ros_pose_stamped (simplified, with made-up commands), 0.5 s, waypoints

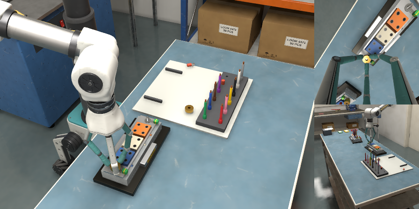R 497 -527 73, 0 0 -100, 98 19 0, 22, tips 0 -18 199, 15 8 199, -15 9 199. Base. Camera 868 -935 754, -37 64 -67, 89 46 -5
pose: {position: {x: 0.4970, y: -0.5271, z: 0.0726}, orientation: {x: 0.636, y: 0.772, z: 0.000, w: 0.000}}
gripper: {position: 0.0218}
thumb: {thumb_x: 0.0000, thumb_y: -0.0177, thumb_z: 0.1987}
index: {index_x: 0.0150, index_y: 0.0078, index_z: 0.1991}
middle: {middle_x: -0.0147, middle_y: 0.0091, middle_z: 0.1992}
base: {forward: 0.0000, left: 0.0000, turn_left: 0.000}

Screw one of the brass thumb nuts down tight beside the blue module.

pose: {position: {x: 0.4969, y: -0.5267, z: 0.0727}, orientation: {x: 0.969, y: 0.247, z: 0.000, w: -0.001}}
gripper: {position: 0.0069}
thumb: {thumb_x: 0.0000, thumb_y: -0.0088, thumb_z: 0.1961}
index: {index_x: 0.0013, index_y: 0.0025, index_z: 0.1942}
middle: {middle_x: -0.0018, middle_y: 0.0001, middle_z: 0.1942}
base: {forward: 0.0000, left: 0.0001, turn_left: 0.000}
